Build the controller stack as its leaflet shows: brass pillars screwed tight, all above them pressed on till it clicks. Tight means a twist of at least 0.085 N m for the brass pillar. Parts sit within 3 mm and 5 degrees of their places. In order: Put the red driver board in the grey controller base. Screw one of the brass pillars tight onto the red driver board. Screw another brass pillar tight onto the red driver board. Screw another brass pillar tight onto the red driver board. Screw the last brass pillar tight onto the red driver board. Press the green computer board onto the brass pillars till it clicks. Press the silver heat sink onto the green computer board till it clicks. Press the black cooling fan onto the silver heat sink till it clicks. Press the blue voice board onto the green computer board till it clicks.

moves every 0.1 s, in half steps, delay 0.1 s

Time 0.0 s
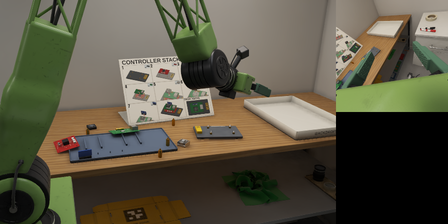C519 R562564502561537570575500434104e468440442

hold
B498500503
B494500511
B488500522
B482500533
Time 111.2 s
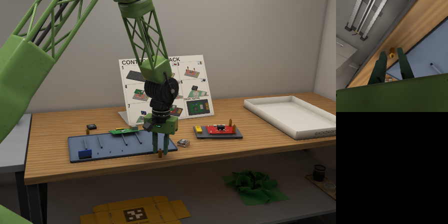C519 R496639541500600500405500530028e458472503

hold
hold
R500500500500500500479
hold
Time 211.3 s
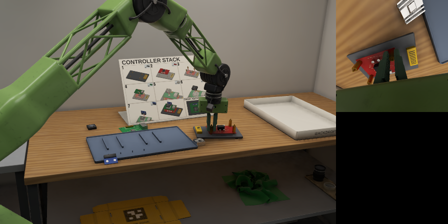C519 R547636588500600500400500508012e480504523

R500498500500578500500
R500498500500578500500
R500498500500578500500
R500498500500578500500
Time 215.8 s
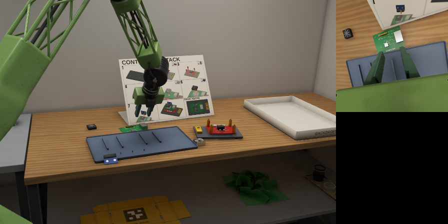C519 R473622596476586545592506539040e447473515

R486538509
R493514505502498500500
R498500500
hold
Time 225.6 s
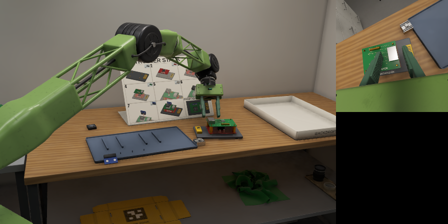C519 R547620595505572431400500492050e476539552

hold
R500498500
hold
hold
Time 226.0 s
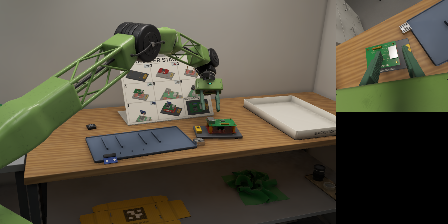C519 R547617596505572431400500492050e476539552

B496503498
B488510492
B476519484
B465527478
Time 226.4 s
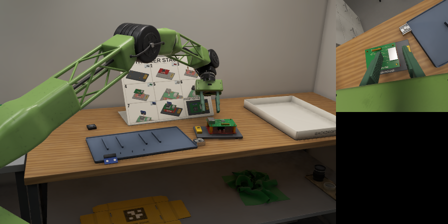C519 R546617594505572431400500493050e474539550

B459532474
B457531473
B461527475
B469521480
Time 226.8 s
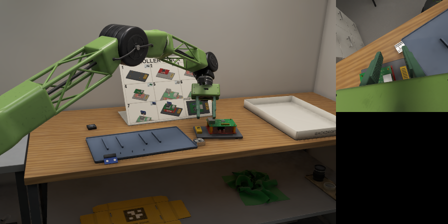C519 R539617573499572431400500501050e464539535

B481512488
B494504496
R502502502
hold
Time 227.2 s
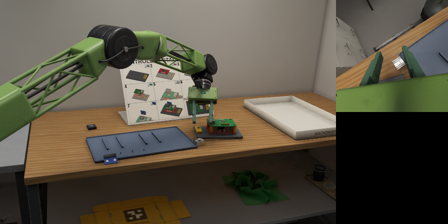C519 R535616562497572431400500505050e459539527

hold
hold
R496502499507478508500
R490506500514456513500
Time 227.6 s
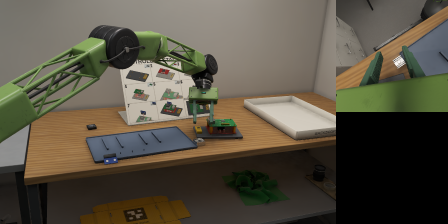C519 R535617562497572431400500505050e459539527

R486502499517440516500
R485508501518430520500
R484508501520424521500
R483506503521422517500
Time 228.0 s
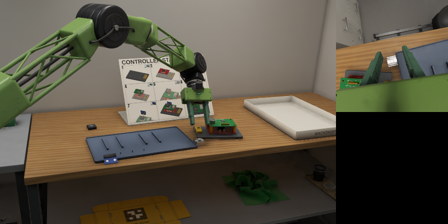C519 R533618562515580442408489462050e451520523

R483506503517422514500
R481508504516422512500
R481508504517422508500
R481506502517420506500
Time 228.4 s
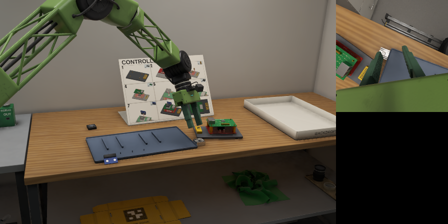C519 R529621563533589467448488415050e442500514

R481506502516420501500
R481508502515422497500
R481506504516424493500
R481506504517424489500
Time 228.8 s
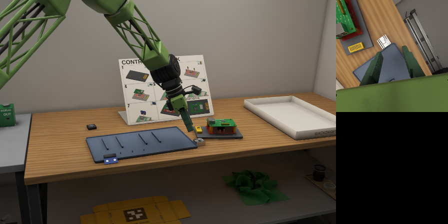C519 R524622563542591501507498400050e437487503

R481506502516426483500
R481508502517430479500
R483508503516444481500
R488508499514458483500
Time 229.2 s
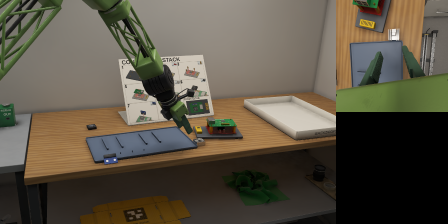C519 R520623564542584535560504420050e438481493

R489508502512466484500
R491512502509470486500
R496520507508476490500
R501522506505486495500
